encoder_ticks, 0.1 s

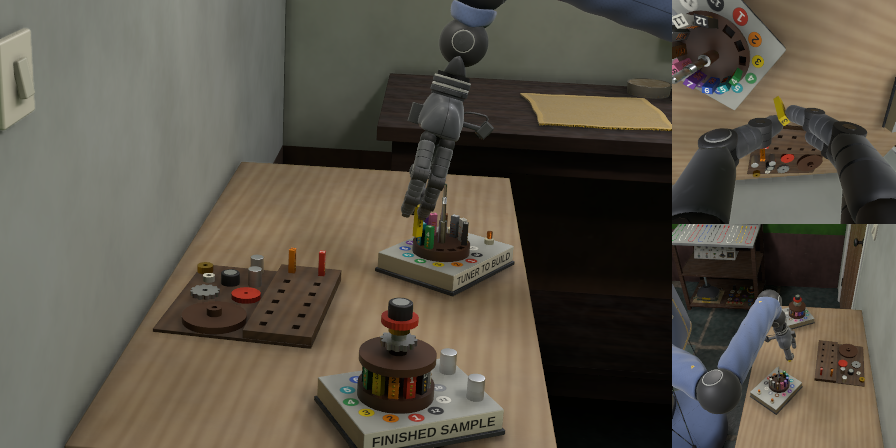R joints 105 42 -95 122 -75 0 79, 699 -103 155, 24 20 -95, -6 98 19, 15, tips 0 -13 176, 15 11 178, -15 38 178. Torso joints 566. Base. Camera 789 1602 718, 2 -94 -33, -100 -3 4
3247,2522,963,3442,1197,2049,2952,15,0,-13,176,15,11,178,-15,38,178,566,0,0,2048

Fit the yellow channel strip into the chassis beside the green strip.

3273,2504,936,3481,1163,2010,3217,0,0,-8,175,15,5,176,-15,39,178,566,0,0,2048
